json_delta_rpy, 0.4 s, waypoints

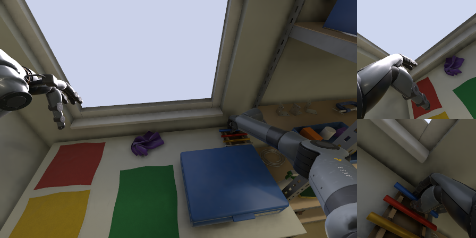R 721 -414 833, 1 0 -100, 100 -2 1, 10, tips 17 34 123, 25 60 125, 6 60 124, -14 59 121. L 542 273 1197, 0 0 -100, -100 0 0, 96, tips 17 13 122, 29 -106 123, 6 -107 125, -18 -107 121. Base. Head -8 42. Camera 133 -12 1495, 74 -10 -67, -14 -99 0

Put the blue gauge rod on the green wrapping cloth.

{"right": {"position": {"x": -23.0, "y": 12.6, "z": 66.3}, "rotation": {"roll": 0.1, "pitch": -2.4, "yaw": -0.1}, "grip": 0.00, "thumb": {"thumb_x": 1.6, "thumb_y": 19.8, "thumb_z": -7.0}, "index": {"index_x": -0.9, "index_y": -12.0, "index_z": -4.5}, "middle": {"middle_x": 0.0, "middle_y": -5.0, "middle_z": -1.9}, "ring": {"ring_x": 0.0, "ring_y": -3.9, "ring_z": -1.4}}, "left": {"position": {"x": -0.3, "y": 0.0, "z": 0.1}}}
